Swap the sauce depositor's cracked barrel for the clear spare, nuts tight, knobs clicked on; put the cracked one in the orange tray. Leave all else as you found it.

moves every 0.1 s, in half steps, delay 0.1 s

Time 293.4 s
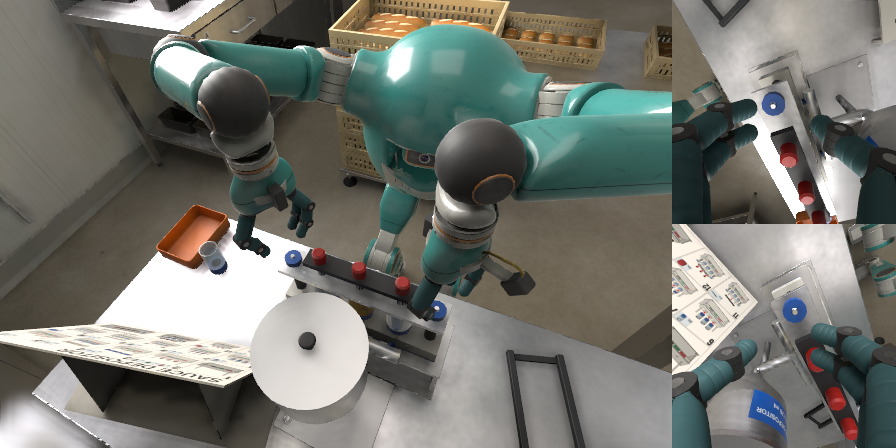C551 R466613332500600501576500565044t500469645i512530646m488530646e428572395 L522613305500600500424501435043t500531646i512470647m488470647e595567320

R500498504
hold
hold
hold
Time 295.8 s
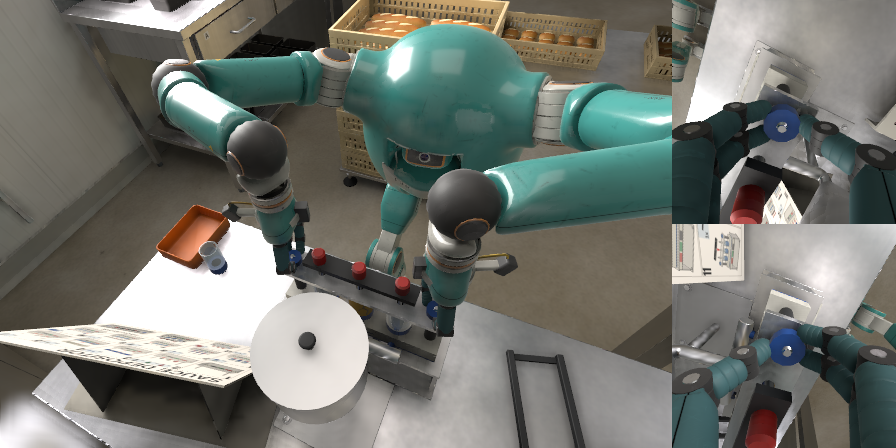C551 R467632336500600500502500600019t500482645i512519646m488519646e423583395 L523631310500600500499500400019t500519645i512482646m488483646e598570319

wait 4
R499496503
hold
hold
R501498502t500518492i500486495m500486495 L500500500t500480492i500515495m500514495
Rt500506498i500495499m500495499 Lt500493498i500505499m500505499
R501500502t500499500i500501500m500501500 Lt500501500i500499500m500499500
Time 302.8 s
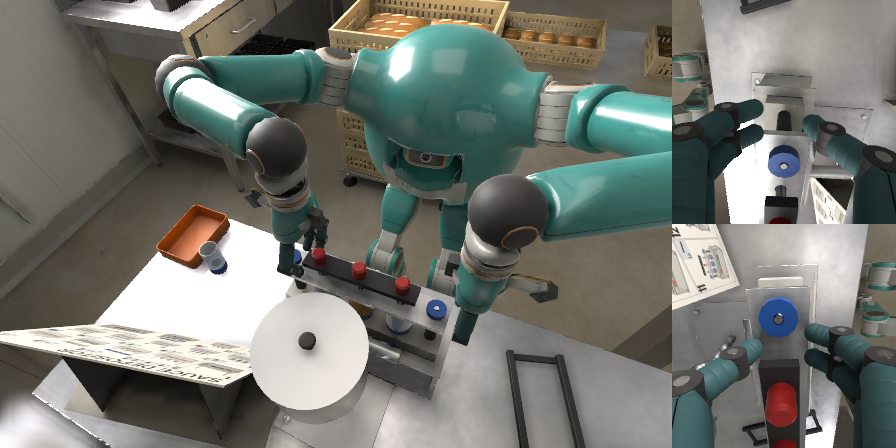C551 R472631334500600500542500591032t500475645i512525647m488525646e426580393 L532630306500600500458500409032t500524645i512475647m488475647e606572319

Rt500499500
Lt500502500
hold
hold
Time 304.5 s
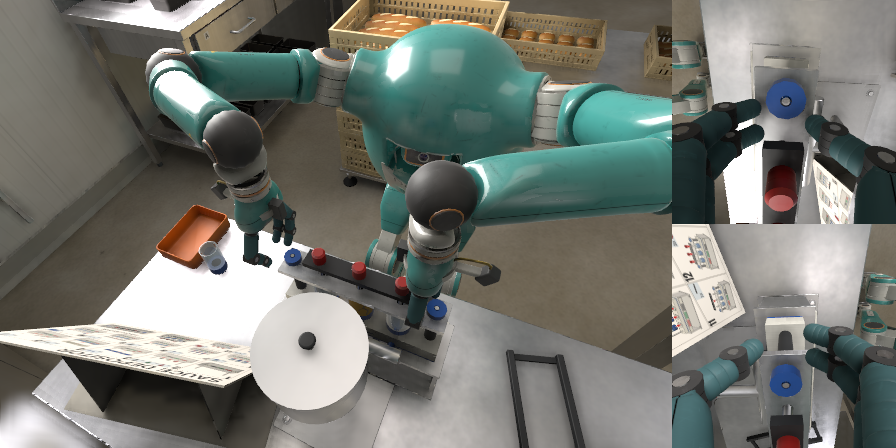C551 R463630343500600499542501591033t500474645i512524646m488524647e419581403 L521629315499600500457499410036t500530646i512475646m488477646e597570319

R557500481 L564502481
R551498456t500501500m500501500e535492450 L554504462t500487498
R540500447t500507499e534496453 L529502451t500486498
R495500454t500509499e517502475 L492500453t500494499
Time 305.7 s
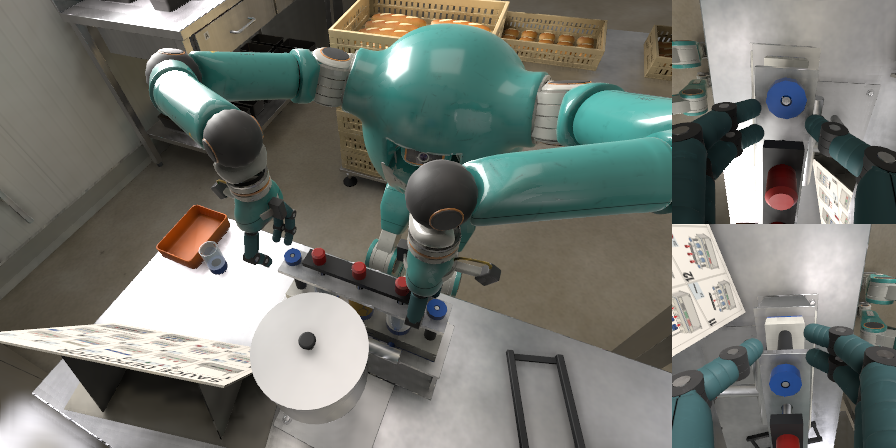C551 R463630343500600499542501591033t500474645i512524646m488524646e419581403 L521629315499600500457499410037t500530646i512475647m488477646e597570319

R558500480m500501500e529486460 L564502481m500498500
R551498456e534490453 L552504463t500487498
R537498451t500508499 L529500451t500486498
R493498455t500509499 L492498453t500495499
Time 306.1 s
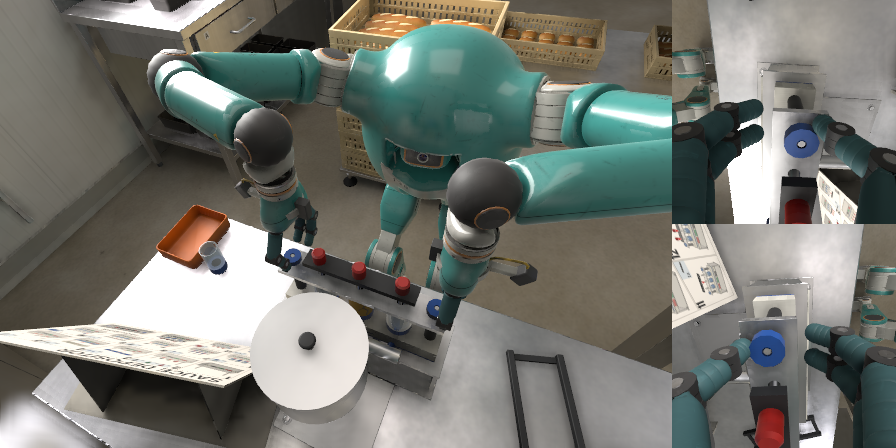C551 R472630335499600500542500591036t500472646i512525646m488525646e425580394 L531629307500600500458500409033t500526645i512475647m488475646e605572319

R455502467t500503500 L456500468t500500501
R439502493 L439500493t500502501
R435502517t500499500i500491499 L438500518
R447504536i500487499 L451502538t500501500m500512499e464484506
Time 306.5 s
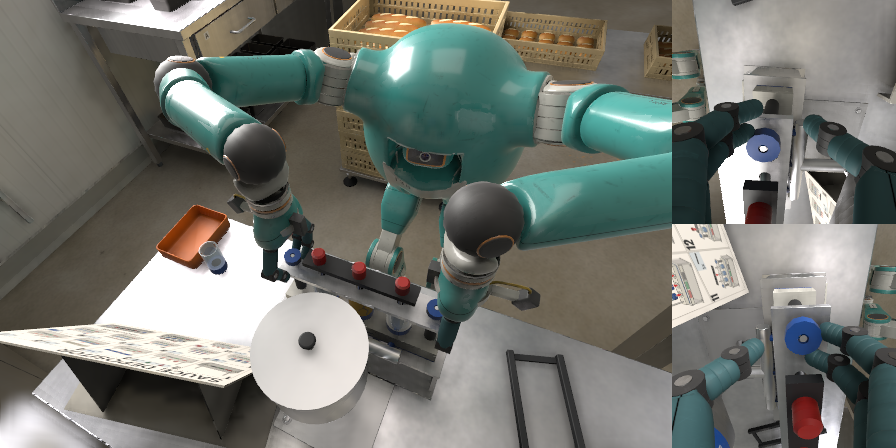C551 R464630334500600500542500591040t500475646i512529647m488535648e423582396 L522629306501600501457501410039t500525646i512473647m488465648e595572317

R469504548i500494499m500489498 L470502550m500514498e489482509
R508502547i500499500m500491499e485490533 L505502546i500507499m500507499
R541498536m500497500 L541498536i500504499m500501500
R559498508m500500501 L561498507i500501500
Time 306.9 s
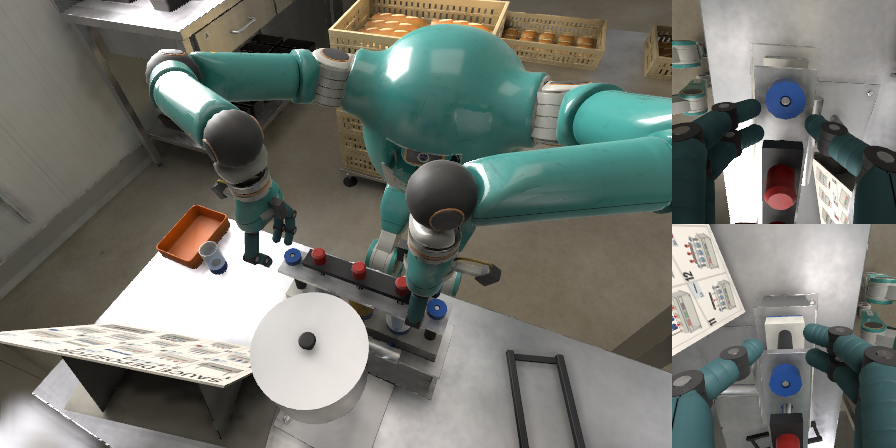C551 R463630343500600499542501591033t500474645i512524646m488524646e419580403 L521629315499600500457499410036t500530646i512475647m488477646e597569319

R558500480m500501500 L565502480
R551500456m500501500 L552504463t500487498
R536500449t500509499 L525502454t500487498m500499500
R490500454t500509499 L487500454t500496499
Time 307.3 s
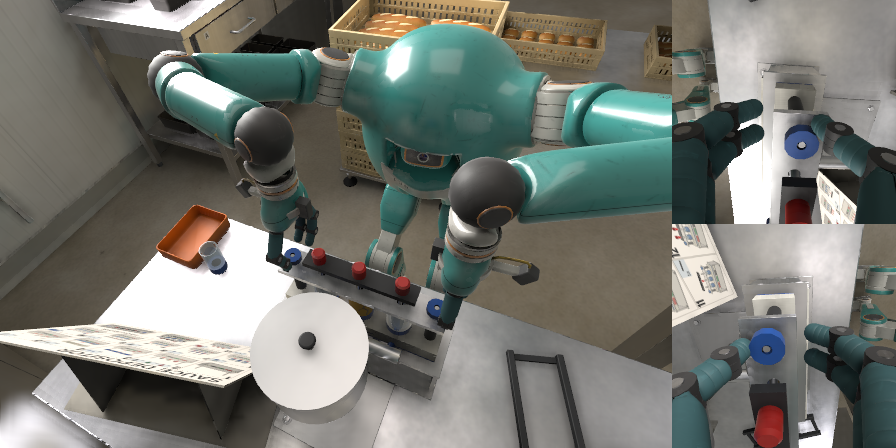C551 R473630335499600500542500591035t500472646i512524647m488525647e425580393 L532629307500600500458500409033t500525645i512475647m488476647e606572319

R454502468t500503500e501504497 L455500467t500501500
R439502493t500500499e483502522 L442500494
R439500515t500499500i500491499e472502539 L441500518
R450504536i500488498e467502549 L451500535m500512498
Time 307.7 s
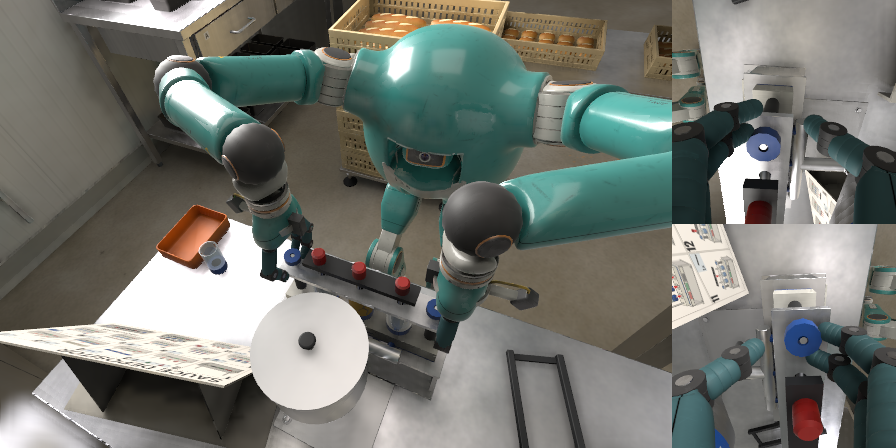C551 R465630333500600500542500591040t500475645i512531648m488534648e423581397 L523629305500600501457501410039t500526645i512475647m488464648e595572318

R474506542i500495499m500488498e474500542 L473502543i500503499m500513498
R524502520i500499500m500492499e499496506 L509502525i500508498m500505499
R560498491500506500500m500498500e522494467 L536500501498506501500m500501500
R547498480500538500500i500501500e523490469 L529500489501538502500i500501499m500498500
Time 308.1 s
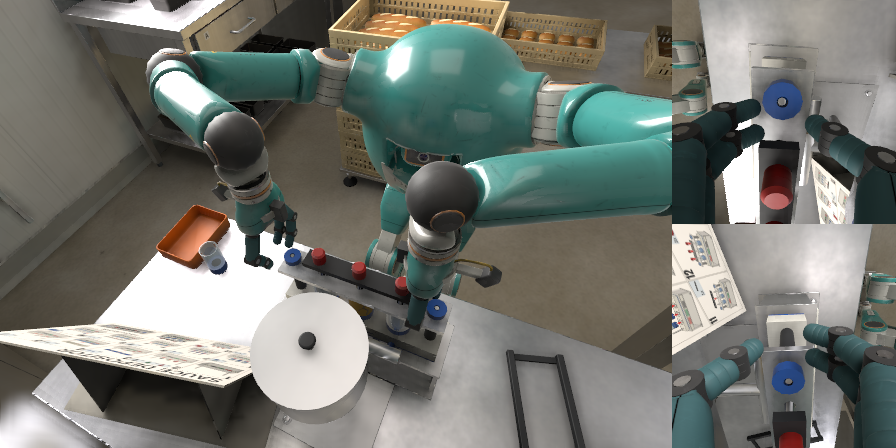C551 R465630338500600500544500590033t500474645i512524647m488524646e422581398 L522629311500600500456500410033t500526645i512475646m488477646e597571318

R512500485502568499500i500501500e513488487 L507502489502568499500
R494502494502552499500m500501500 L494502494500552500500i500499500
L496500500
L501500502500502500500
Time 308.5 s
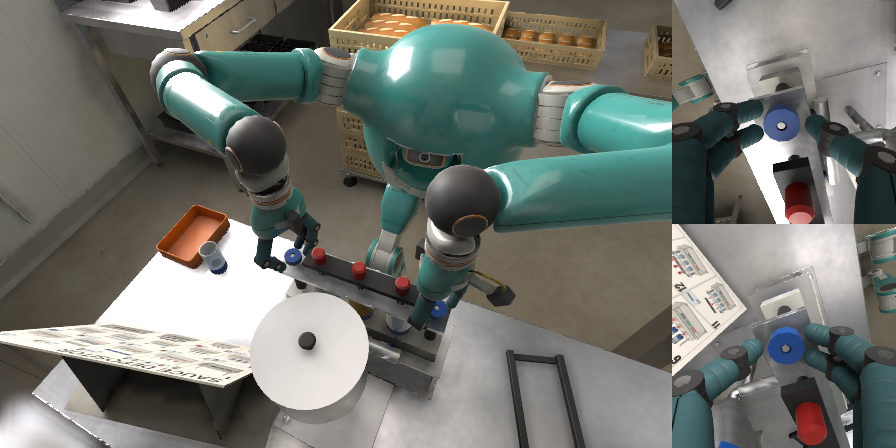C551 R467630336500600500571500571033t500474646i512525646m488524647e423579397 L522630310500600500429500429034t500526645i512475646m488475646e598573317

R502500499500500500500
Rt500504500i500496500m500496500 Lt500496500i500503500m500503500
R498500501t500505500i500495500m500495500 L499498498t500495500i500504500m500504500
Rt500505500m500495500
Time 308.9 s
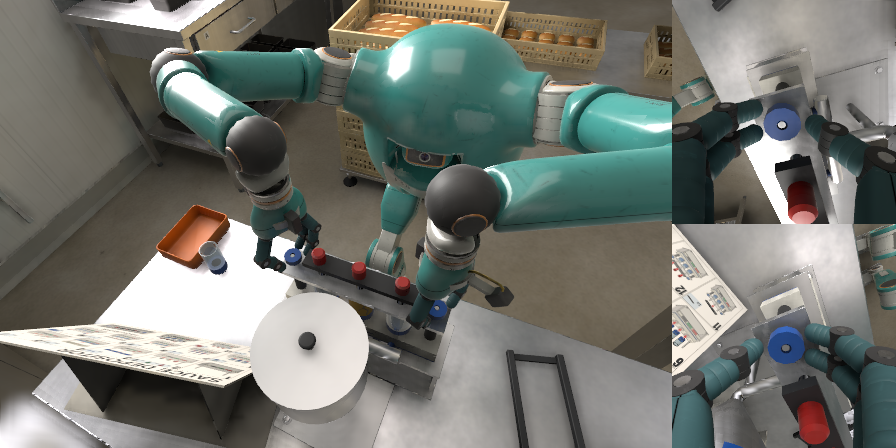C551 R467630336500600500571500571031t500476646i512523646m488523647e423579397 L522629310500600500429500429032t500525645i512476646m488476646e597573317

Rt500505500i500495500m500495500 Lt500495500i500504500m500504500
Rt500505500i500495500m500495500 Lt500495500i500504500m500504500
Rt500500499i500495500m500499500 L500502500m500504500
R500502500500494500500t500508497i500494498m500494498 L500502500500494500500t500499500i500499500m500499500
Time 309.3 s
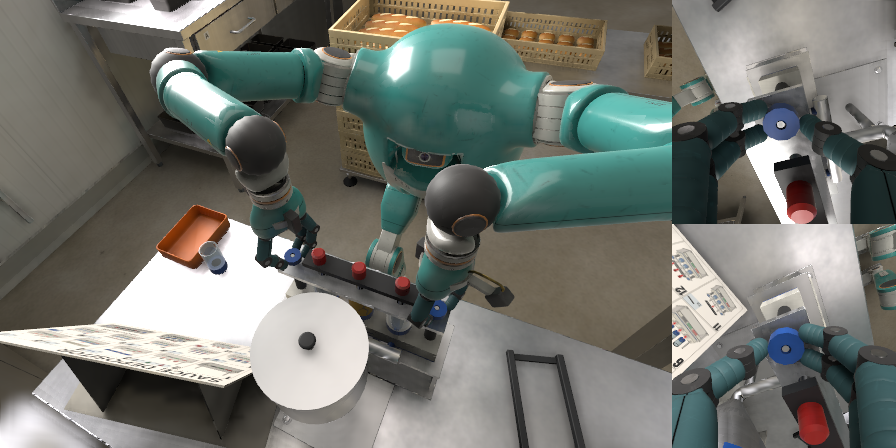C551 R467630336500600500571500571023t500479646i512519647m488520647e423579397 L522629310500600500429500429023t500520646i512479646m488480646e597573317

R502502499500462500500t500517493i500488495m500487495 L502502499500462500500t500491497i500506498m500506498
R502500499498426501500t500525489i500484493m500482493 L502502499500426500500t500483493i500513496m500512496e503486508
R502500499498410501500i500484493 L502502499500410500500t500477489i500518493m500518493
R502500499500412500500i500483493m500482493e500508496 L503500501500412500500
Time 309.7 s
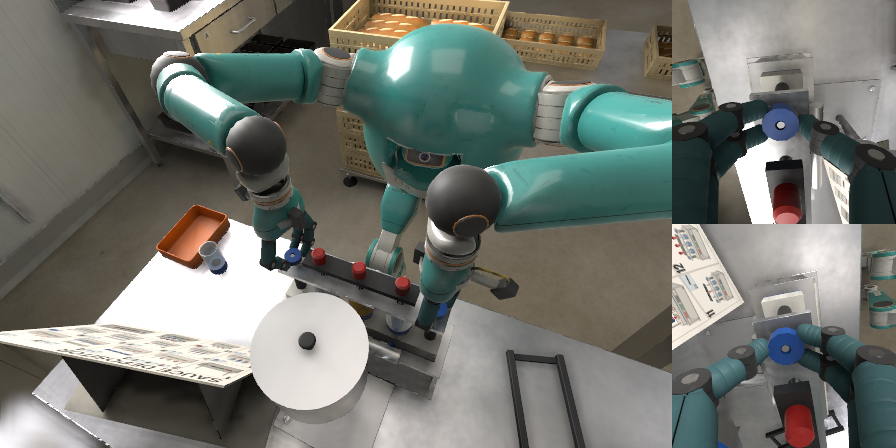C551 R467630336500600500532500595020t500481645i512518646m488518646e423582396 L523629309500600500468500405020t500518645i512480646m488481646e598570318

R502498499500436500500 L503500501500436500500t500478490i500518494m500517494
R500494500500464500500 L501494502500464500500
R500476500500484500500 L501474502500484500500
R499456503500496500500 L504454502500496500500
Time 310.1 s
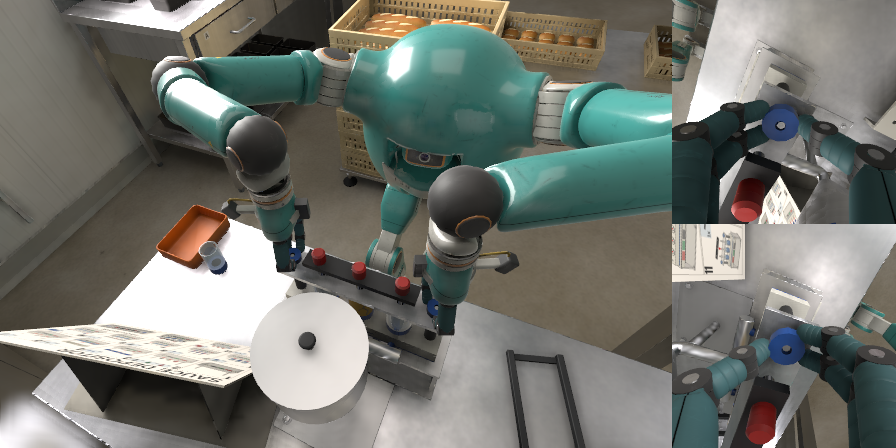C551 R467629336500600500500500600020t500482645i512518646m488518646e423581395 L523628309500600500500500400019t500518645i512481646m488482646e598568320

R494450520500508500500 L519450507500508500500
R484458543500518500500 L541458517500520500500
R474480575500532500500e466484571 L573480530500532500500
R466504599500544500500e456490596 L598504540500544500500
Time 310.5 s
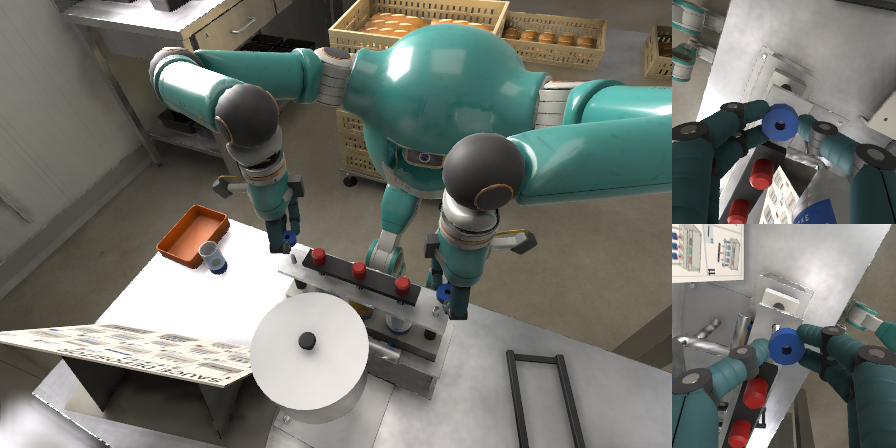C551 R464620345500600500513500599020t500482645i512518646m488518646e420577404 L532619313500600500487500401019t500518645i512480646m488481646e607567322

R463534603501548502500 L602534542500548500500
R466560592500544500500 L589560536502544499500
R476592563502528499500 L560590524502528499500e560534509
R488612529 L528612511e527532497
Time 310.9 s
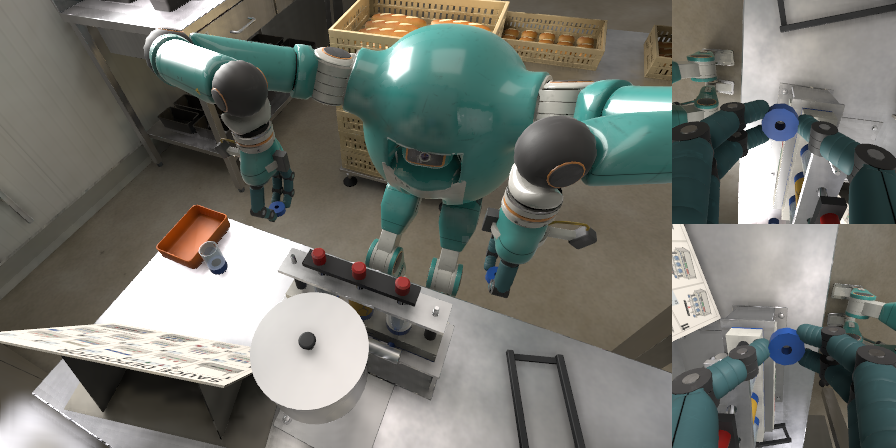C551 R458629363500600499541501591020t500482645i512518646m488518646e411581423 L550628320499600500459499409019t500518645i512480646m488481646e626573325

R496622509 L511622503e503536486
R498624501 L503624501e492538479
R499622498500500500500 L501622502e485540476
R502622499 L501622502e480540475
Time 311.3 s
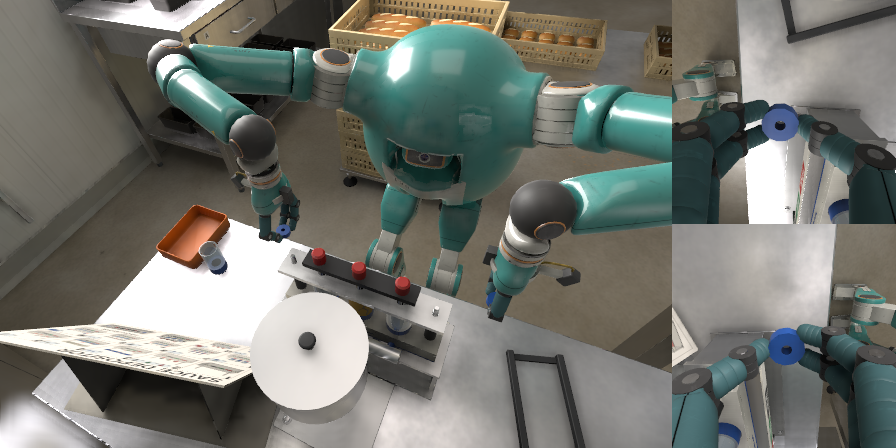C551 R457659365500600500542500591020t500482645i512518646m488518646e409590422 L552658321500600500458500409019t500518645i512480646m488481646e625582321

R502618499 L500620500
R499612498 L500612500
R500588500 L500588500
R500558500 L500558500
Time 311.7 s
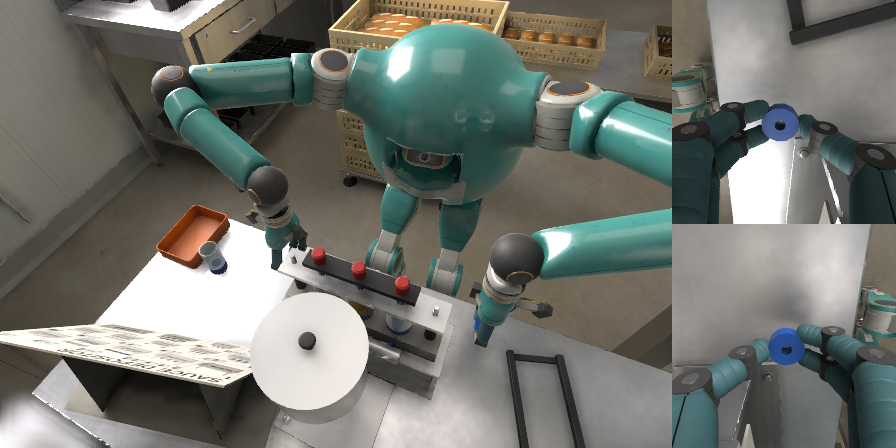C551 R457681365500600500542500591020t500482645i512518646m488518646e408601417 L552680321500600500458500409019t500518645i512480646m488481646e620591316

R500530500 L503530501
R500510500500502500500
hold
hold
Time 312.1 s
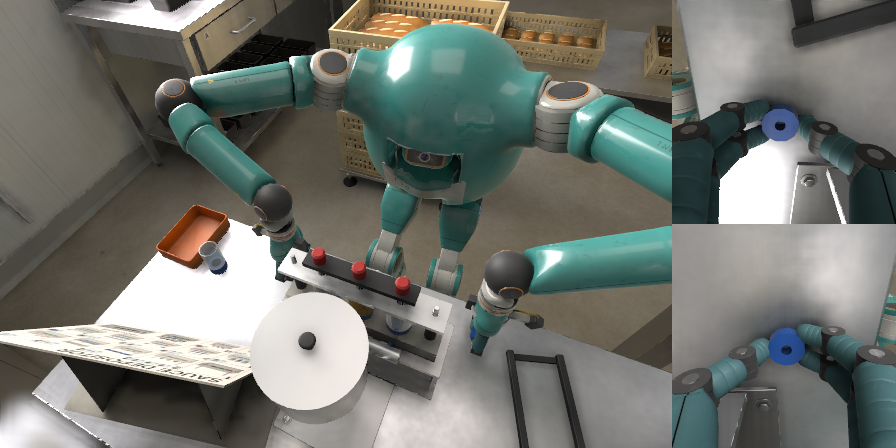C551 R457687365500600500542500591020t500482645i512518646m488518646e408603417 L552686321500600500458500409019t500518645i512480646m488481646e619593315

Rt500517493i500487495m500486495 Lt500484493i500514495m500513495
R500502500t500506498i500495499m500495499 L499502498t500494498i500505499m500505499
Rt500499500i500501500m500501500 Lt500501500i500499500m500499500
R500498500t500498500i500502500m500502500 L500496500t500502500i500498500m500498500
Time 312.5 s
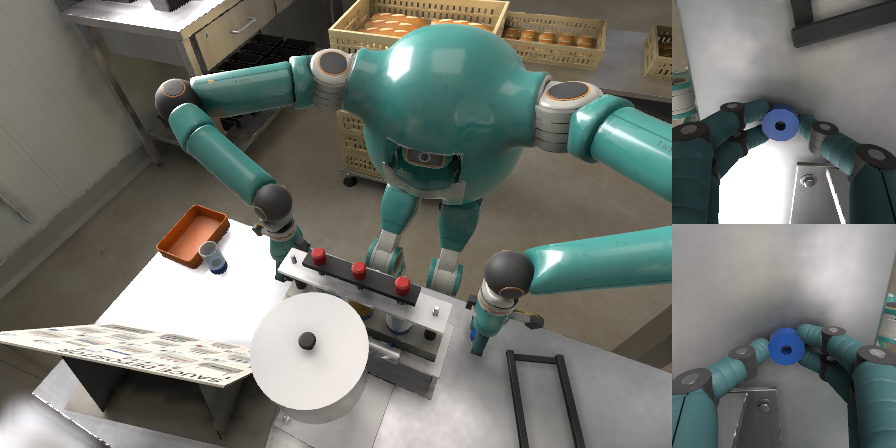C551 R457687365500600500542500591022t500480645i512519646m488519647e408603417 L552686321500600500458500409022t500519645i512480646m488481646e619593315

R500478500t500497500i500503500m500503500 L500472500t500503500i500497500m500497500
R500452500t500497500i500504500m500504500e502470511 L498442501t500504500i500496500m500496500e515468512
R500426500t500487500i500513500m500513500e501458516 L499408503t500514500i500487500m500487500e517454520
R499414503t500482500i500519500m500519500e501458521 L499386503t500520500i500481500m500480500e520450525
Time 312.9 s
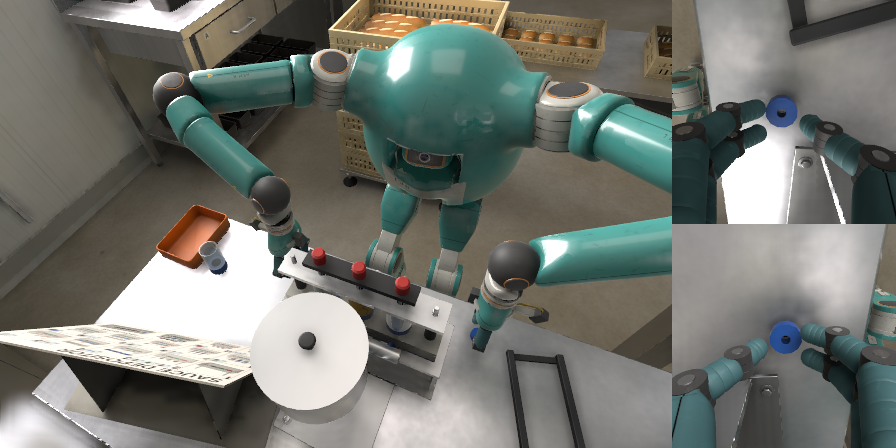C551 R457677365500600500543500590032t500475645i512524646m488524647e408597419 L552674321500600500458500409032t500524645i512475647m488476646e622587318

R499422503t500484500i500516500m500516500 L498376504t500519500i500483500m500482500e519452526
R500442500 L497378507t500513500m500488500e515458524
R499468498t500496500 L495376508t500506500i500495500e512458523
L496376509e504460521
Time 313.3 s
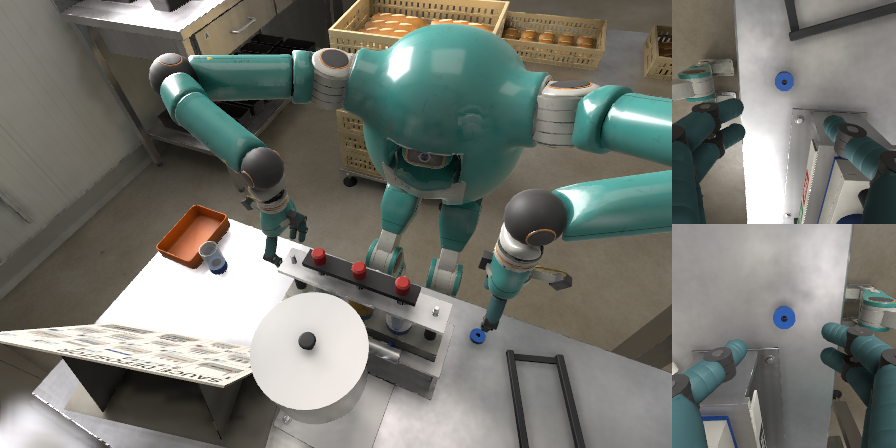C551 R457664365500600500543500590062t500460645i512539646m488539647e409592422 L551647322499600500458499409068t500543645i512458647m488458647e626578323

R500500500 L494374509e497460518
L485378507m500499500e484460512
L460390504e454456503
L433406502e426454495
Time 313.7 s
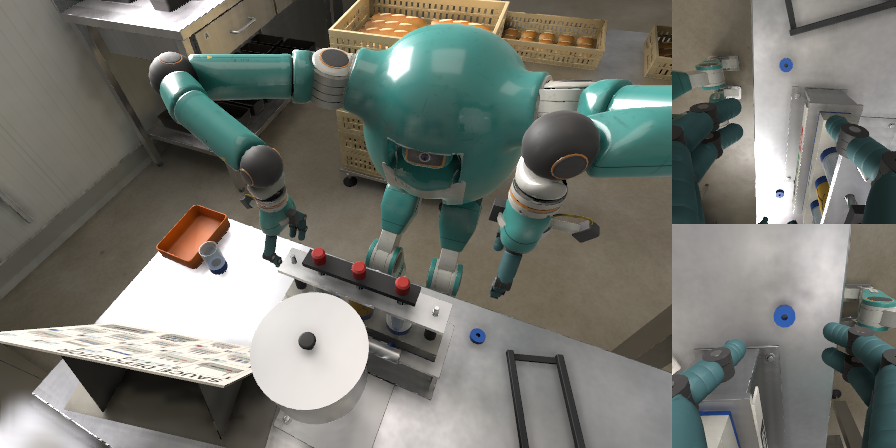C551 R457664365500600500543500590063t500459645i512539646m488540647e409592421 L545618324499600500458500409069t500544645i512458647m488457647e623569326

L404436501e399458490
L383468498499500498500
L375490496
L374498494
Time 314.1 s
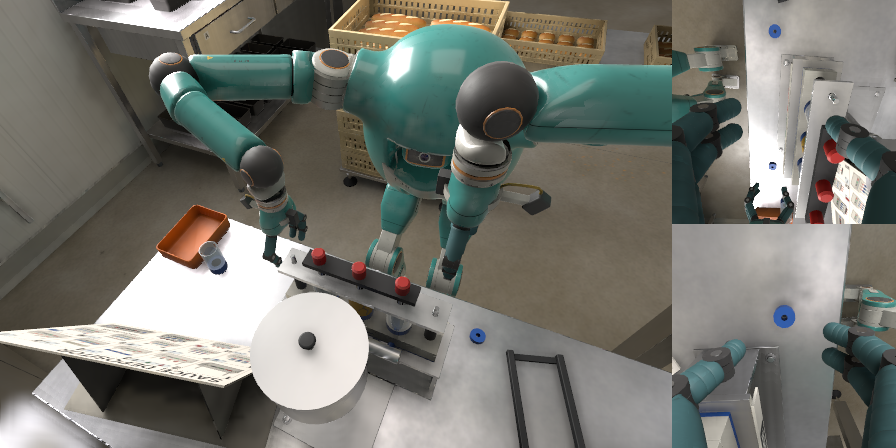C551 R457664365500600500543500590063t500459645i512539646m488540647e409592421 L520611324501600500457501409069t500544645i512458647m488457647e598562324

L374500494
L379508496e384500514
L402540495
L434572497
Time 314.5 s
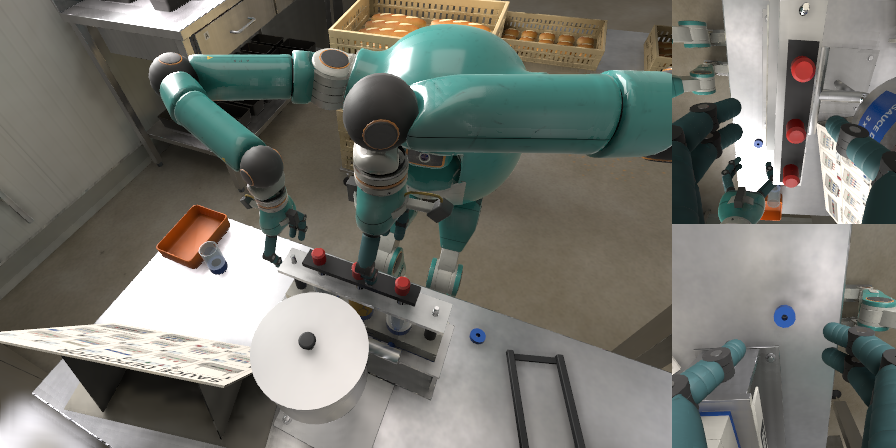C551 R457664365500600500543500590063t500459645i512539646m488540647e409592421 L497616324501600501457501410069t500544645i512458647m488457647e573563325

L469582496
L491568496
L502538499
L502514499
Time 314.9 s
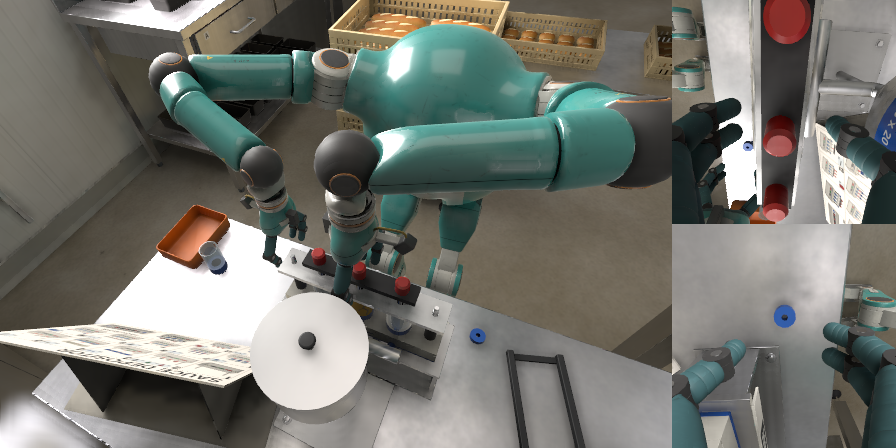C551 R457664365500600500543500590063t500459645i512539646m488540647e409592421 L495628323500600500458501409069t500544645i512458647m488457647e570568323

hold
hold
L502516503t500496500i500504500m500504500
L503530505500502500500t500495500i500505500m500505500
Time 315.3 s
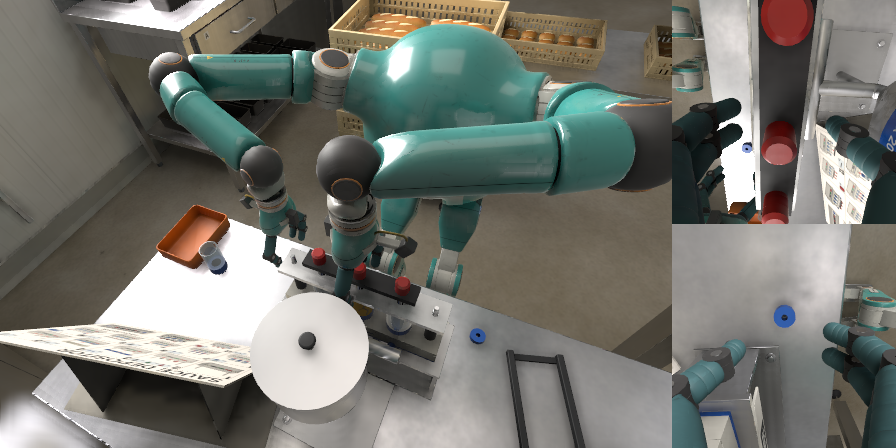C551 R457664365500600500543500590063t500459645i512539646m488540647e409592421 L495630324500600500457500409066t500542645i512459647m488458647e570569322

L502530503t500495500m500505500
L501522502t500495500i500505500m500505500
Lt500495500i500505500m500505500
Lt500495500i500505500m500505500
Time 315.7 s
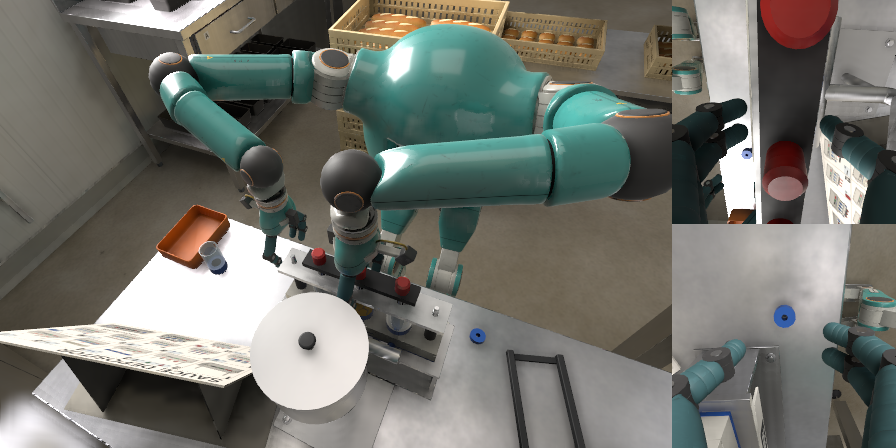C551 R457664365500600500543500590063t500459645i512539646m488540647e409592421 L495634324500600500457500410056t500537645i512464647m488463647e570571321

Lt500495500i500505500m500505500
Lt500495500i500505500m500505500
Lt500501500i500505500m500505500
Lt500499500i500501500m500501500
Lt500484496i500512497m500511498
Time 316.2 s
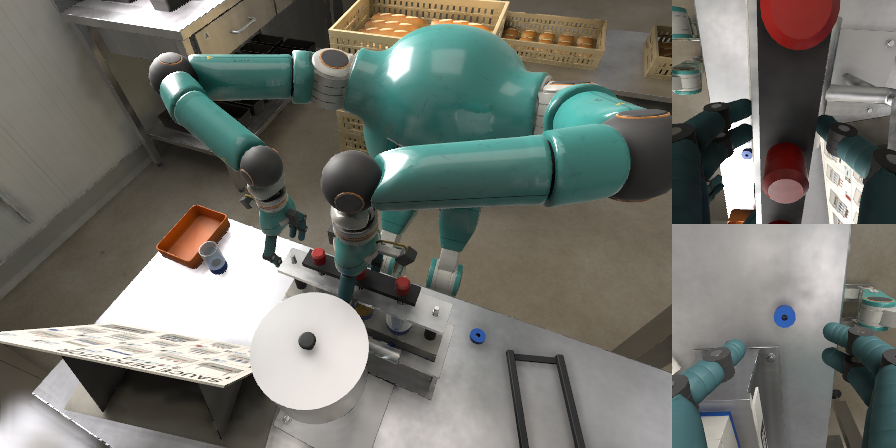C551 R457664365500600500543500590063t500459645i512539646m488540647e409592421 L495634324500600500457500410048t500534646i512469647m488468647e570571321

Lt500468489i500522494m500522494
L500498500t500458481i500531489m500531489
L500482500t500460482
L498464501i500533489m500532489
L498450501i500533488
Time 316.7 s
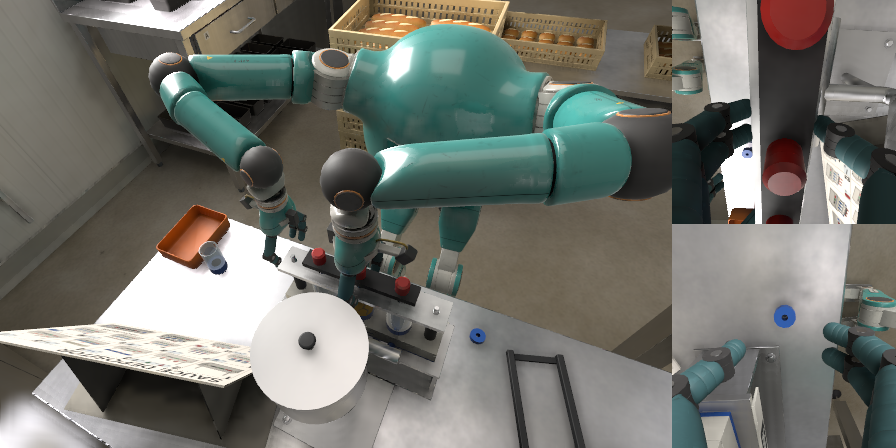C551 R457664365500600500543500590063t500459645i512539646m488540647e409592421 L495631324500600500457500410045t500531645i512469646m488469646e570570322

R500494500 L500442500
R500472500 L500418500
R501444502 L502390499e499456529
R501412502 L520382494e512454526
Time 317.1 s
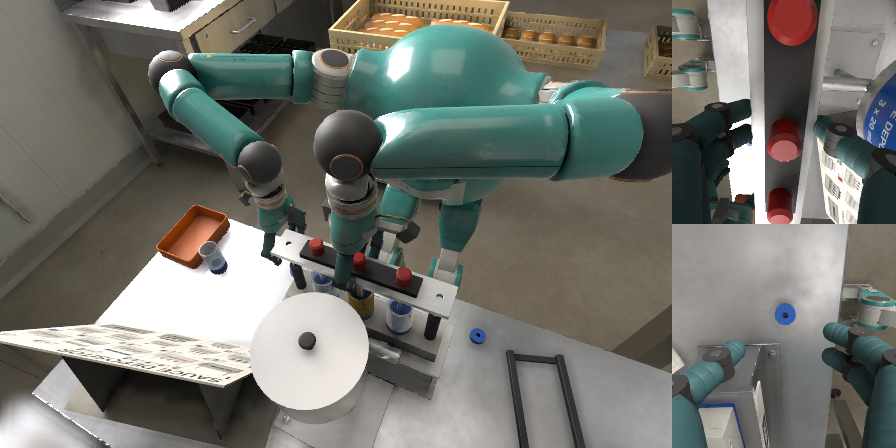C551 R457656365500600500543500590063t500459645i512539646m488540647e409590423 L496611324500600500457500410045t500531645i512469646m488469647e570563326

R501392502500498500500 L543398482e531464516
R507384493 L576438464e564482497
R519384481 L602478452e593500482
R538400459 L614496448e606508481
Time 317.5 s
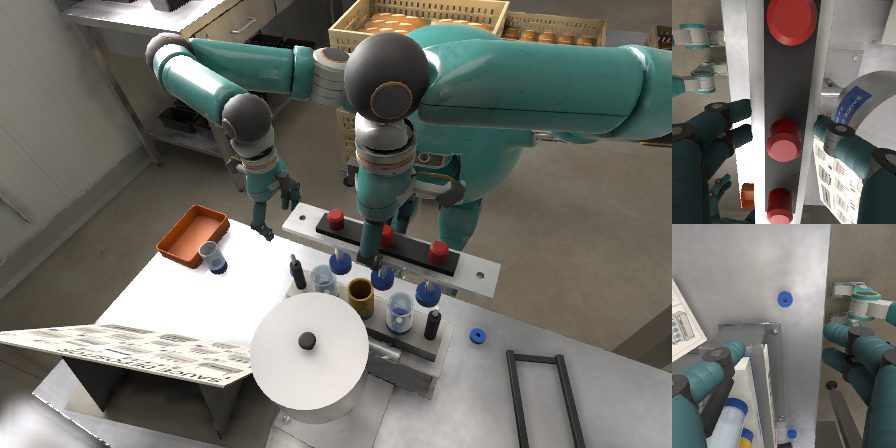C551 R458633363500600500542500591063t500459645i512540646m488540647e412582422 L510600317500600500457500410045t500531645i512469646m488469647e583559326

R558422438 L615498447e603512487
R571452422 L614498448e601516496
R581476414 L614496448e596522499
R583494410 L613494450e588522504
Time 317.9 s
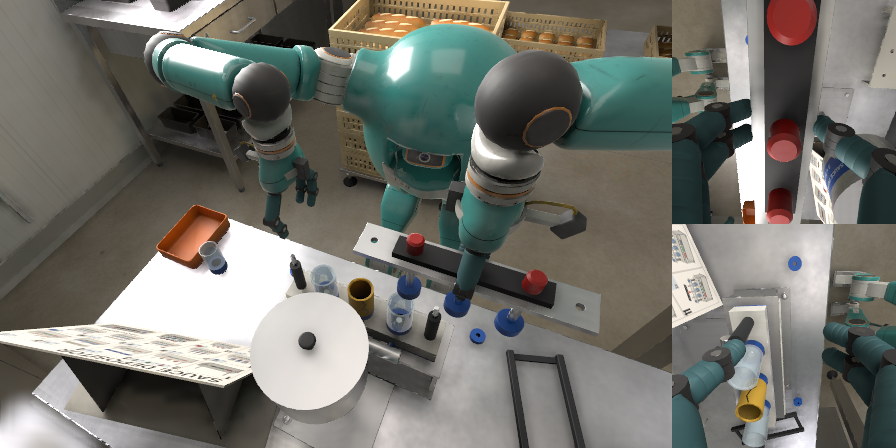C551 R475621345500600501542499591063t500459645i512540646m488540647e422575401 L538601304500600500457500410045t500531645i512469646m488469647e605563324

R583500410 L607496452e579520509
R583500410 L589496461e563518510
R579502415 L565496471e543512508
R557518436 L534496486
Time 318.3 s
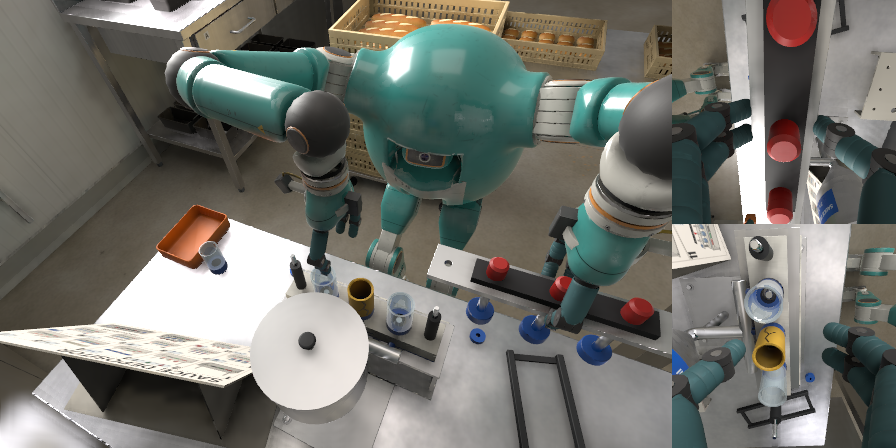C551 R491622328499600501542499591063t500459645i512540646m488540647e440574382 L555601296500600500457500410045t500531645i512469646m488469647e620567326

R533532463 L510496496
R512526485
hold
hold
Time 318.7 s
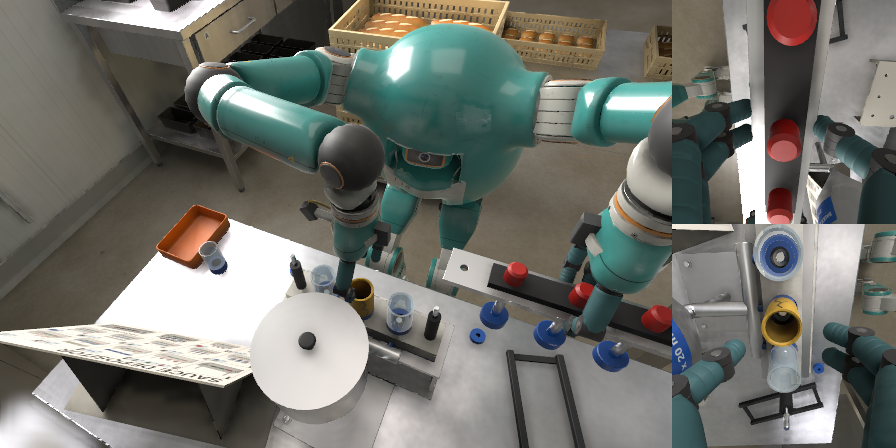C551 R496626323499600500542500591063t500459645i512540646m488540647e445577377 L556601295500600500457500410045t500531645i512469646m488469647e620567326

hold
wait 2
R500500500 L498494501
hold
hold
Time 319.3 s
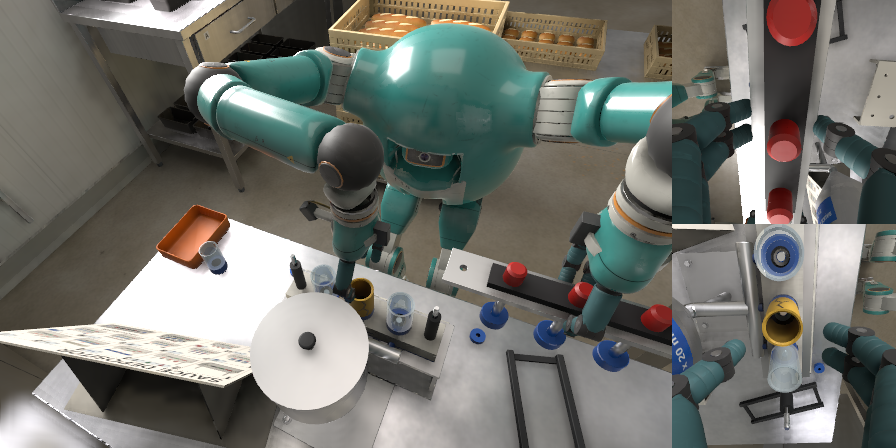C551 R496626323500600500542500591063t500459645i512540646m488540647e444577377 L556601295500600500457500410045t500531645i512469646m488469647e620567326

hold
R499528498t500505500i500495500m500495500
R499556498
R496570498t500505500i500495500m500495500e488530496
R496564498t500505500i500495500m500495500e489526497
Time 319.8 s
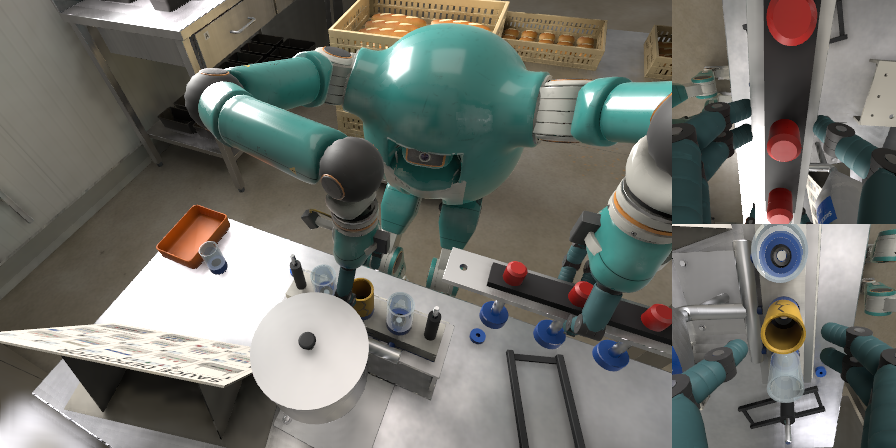C551 R495636322499600500542500591055t500464645i512535646m488536647e443581376 L556601295500600500457500410045t500531645i512469646m488469647e620567326

R499538498t500505500i500495500m500495500e495518496
Rt500505500i500495500m500495500e499506498 L499494503
Rt500505500i500495500m500495500
Rt500505500i500495500m500495500
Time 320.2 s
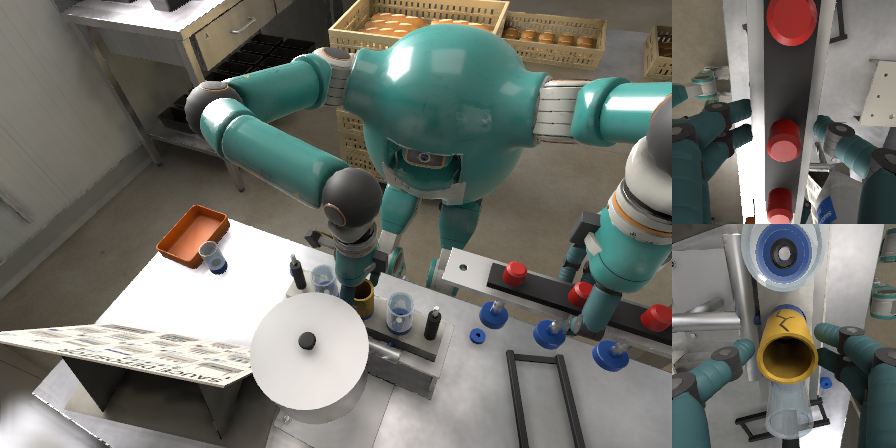C551 R495641322500600500542500591044t500469645i512530647m488531647e442583376 L556601296500600500457500410045t500531645i512469646m488469647e620567326

Rt500505500i500495500m500495500
Rt500505500i500495500m500495500
Rt500504499i500497499m500497499
R498496501t500512496i500491497m500490497
R498480501t500521492i500484495m500484495
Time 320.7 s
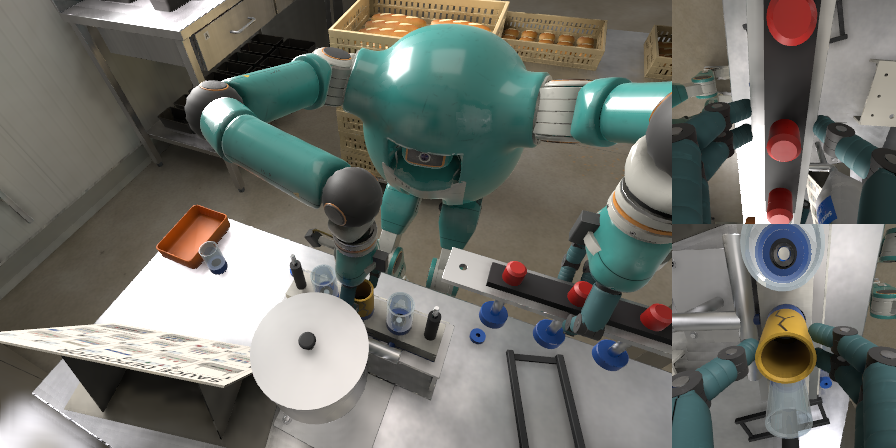C551 R495641322500600500542500591038t500472646i512527647m488528647e442583376 L556601296500600500457500410045t500531645i512469646m488469647e620567326

R501456502t500524491i500482495m500482495 Lm500533488
R501428502i500482495m500481494
R499406503e517456508
R494390506e517446515
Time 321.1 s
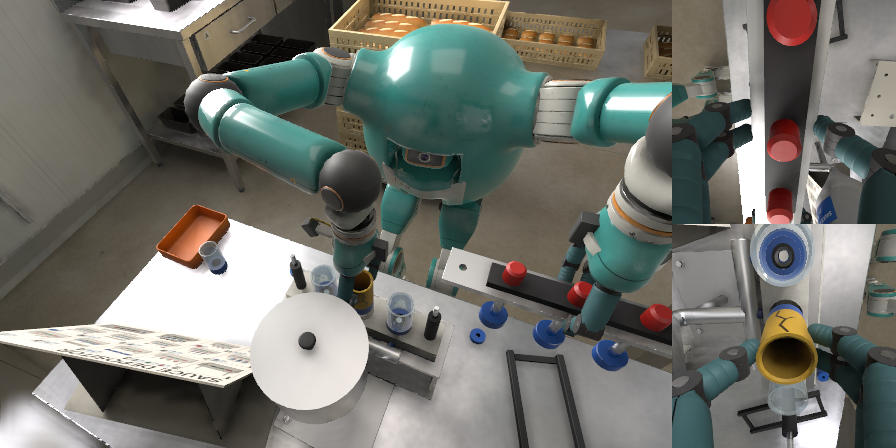C551 R495626322500600500542500591035t500474645i512526646m488527646e444577377 L556601296500600500457500410045t500531645i512469646m488469646e620567326

R481390514500502500500e509448522
R450418536500512500500e473464543
R418456561500522500500e434484565
R399482573500526500500e418496580
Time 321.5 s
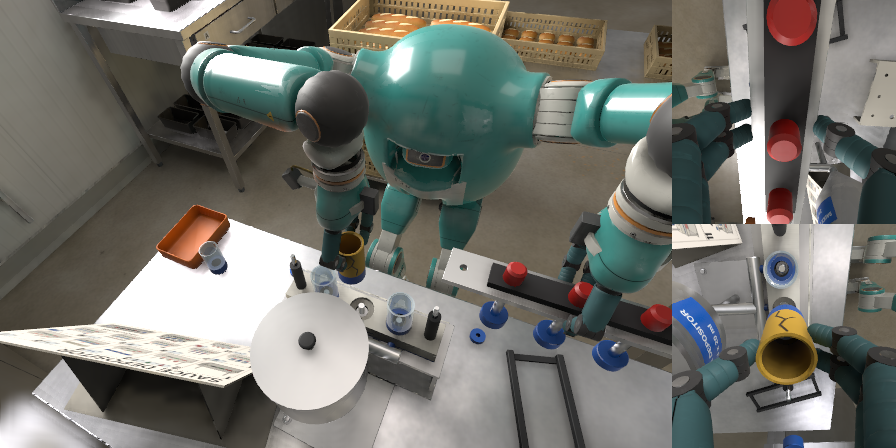C551 R488610327500600500548500588035t500474645i512526646m488527646e438569386 L556601295500600500457500410045t500531645i512469646m488469646e620567326

R396498575502526499500e419506586
R399502573503526501500e428510588
R399500573501526502500e437512592
R398500574500524500500e443516597
